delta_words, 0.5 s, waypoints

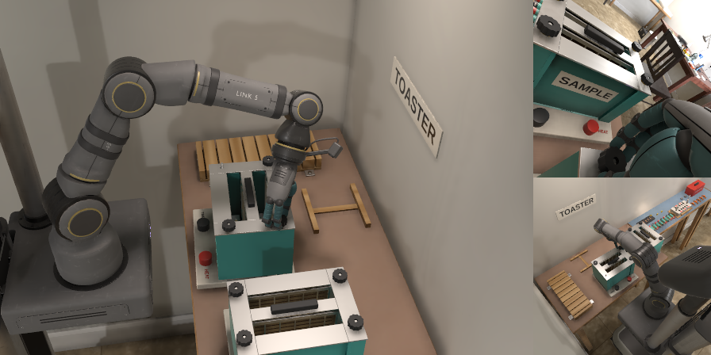R 30 841 854, 0 100 -1, -47 -1 -88, 21, tips 12 22 105, 18 57 105, 3 55 104. Base. Camera 1009, 0 65 76, 100 0 0

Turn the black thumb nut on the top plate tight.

R up 3 away 1 ccw 53 open 13t501494500i500505500m500506501 B500500500
